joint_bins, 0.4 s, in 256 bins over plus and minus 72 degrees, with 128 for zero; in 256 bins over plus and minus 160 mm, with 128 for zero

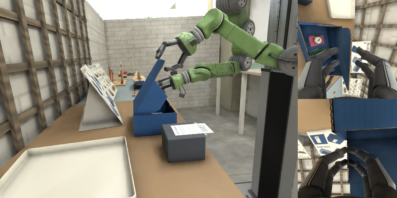R joints -28 -37 23 105 113 40 141, 501 -113 935, 96 -3 -29, 4 100 2, 0, tips 18 -5 146, 18 8 145, -18 7 146, -18 -6 146. L joints -40 -41 59 109 -2 -96 -120, 472 39 1072, 82 -2 -57, 57 -1 82, 44, tips 19 30 147, 18 -30 147, -18 -30 147, -18 30 146. Torso joints 753. Base. Camera 591 796 1112, -7 -97 -24, -100 8 -5

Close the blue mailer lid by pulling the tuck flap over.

128 128 128 128 128 128 128 0 128 128 128 128 128 128 128 128 128 128 128 128 125 124 123 130 122 135 132 89 128 128 128 128 128 128 128 128 128 128 128 128 128 128 128 128
